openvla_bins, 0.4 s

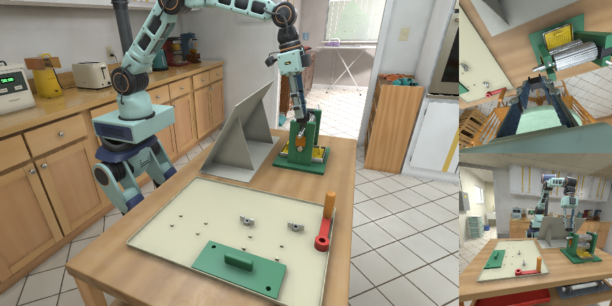R 227 -138 844, 24 92 31, 48 -39 79, 32. Base. Camera 487, -3 -90 -44

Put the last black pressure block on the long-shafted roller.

137 115 155 127 117 123 42 128 128 128
